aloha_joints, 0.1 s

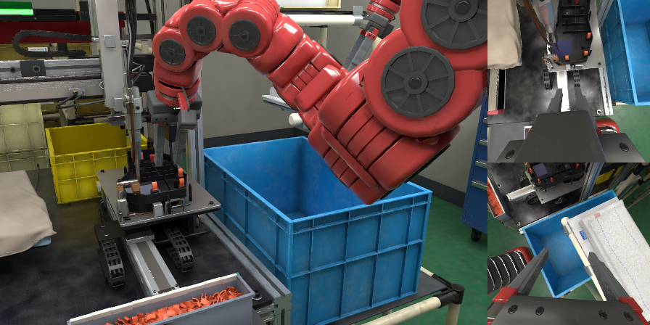R joints 64 31 -34 10 23 -37 140, 683 -168 1198, 26 35 -90, 84 -54 3, 80. L joints 27 13 -35 31 -70 -39 -53, 608 291 1074, 46 0 -89, 0 -100 0, 24. Torso joints 775. Camera -104 489 1304, 85 -42 -31, -44 -90 0
[0.476, 0.224, -0.614, 0.535, -1.214, -0.688, -0.925, 0.30, 1.121, 0.540, -0.601, 0.172, 0.406, -0.644, 2.435, 1.00, 0.775]

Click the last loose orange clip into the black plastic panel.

done
